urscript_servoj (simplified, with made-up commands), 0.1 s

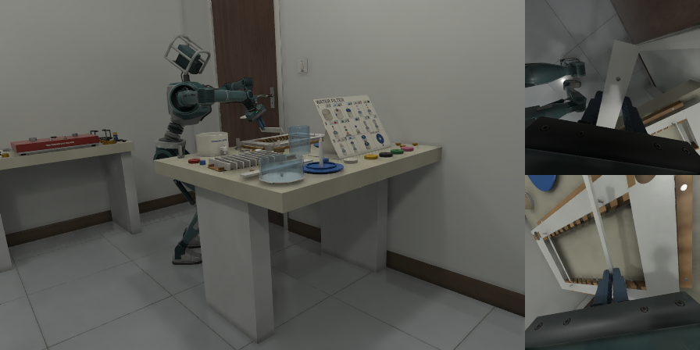R joints 93 64 -95 118 -102 62 -68, 482 -215 852, 41 25 -88, -72 -51 -48, 5. L joints 101 52 -88 116 101 -97 -34, 400 201 912, 1 0 -100, 99 -14 1, 35. Torso joints 263. Base. Camera 447 -2347 1055, 1 97 -22, 100 -2 -6
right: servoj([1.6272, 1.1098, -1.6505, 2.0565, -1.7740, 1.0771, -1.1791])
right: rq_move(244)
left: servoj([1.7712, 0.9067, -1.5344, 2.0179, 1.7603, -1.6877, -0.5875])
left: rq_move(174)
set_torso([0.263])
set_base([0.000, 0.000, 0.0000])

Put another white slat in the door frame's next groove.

right: servoj([1.6241, 0.9596, -1.6733, 1.9556, -1.8410, 0.9857, -1.1132])
right: rq_move(255)
left: servoj([1.7739, 0.9069, -1.5316, 2.0160, 1.7651, -1.6899, -0.5887])
left: rq_move(255)
set_torso([0.262])
